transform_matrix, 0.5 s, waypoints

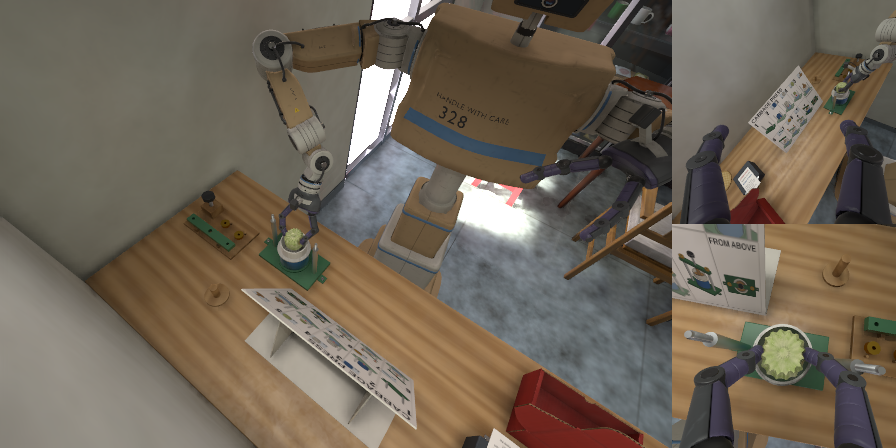R 415 -338 136, 51 -1 -86, -3 -100 0, 41, tips 0 -30 146, 0 28 146. L 407 128 559, 54 -61 -58, -83 -49 -26, 126, tips 0 75 146, 0 -74 147. Base. Camera 852 -72 902, -56 -19 -81, -43 90 9
right matrix: 0.860 -0.025 0.510 0.415 -0.022 -1.000 -0.013 -0.338 0.510 0.000 -0.860 0.136; gripper: 0.041; thumb: 0.000 -0.030 0.146; index: 0.000 0.028 0.146
left matrix: 0.125 -0.834 0.538 0.407 -0.624 -0.488 -0.611 0.128 0.771 -0.259 -0.582 0.559; gripper: 0.126; thumb: 0.000 0.075 0.146; index: 0.000 -0.074 0.147
base: 0.000 0.000 0.000

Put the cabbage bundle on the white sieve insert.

right matrix: 0.859 -0.024 0.512 0.415 -0.022 -1.000 -0.011 -0.338 0.512 -0.001 -0.859 0.131; gripper: 0.026; thumb: 0.000 -0.027 0.145; index: 0.000 0.022 0.145
left matrix: 0.126 -0.834 0.537 0.406 -0.624 -0.487 -0.611 0.128 0.771 -0.258 -0.582 0.559
